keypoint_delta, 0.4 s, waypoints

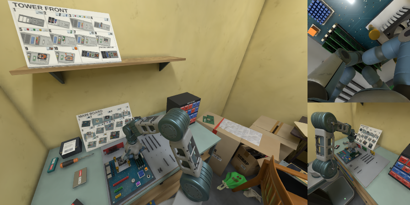R -130 665 436, 0 100 0, -51 -1 86, 0, tips 0 6 153, 20 0 124, 0 21 124, -21 0 125. Base. Camera 737, 0 48 88, 100 0 0

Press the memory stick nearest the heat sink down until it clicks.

R497499505507499490497499507t500485509i500500500m500500500r500500500 B500500500
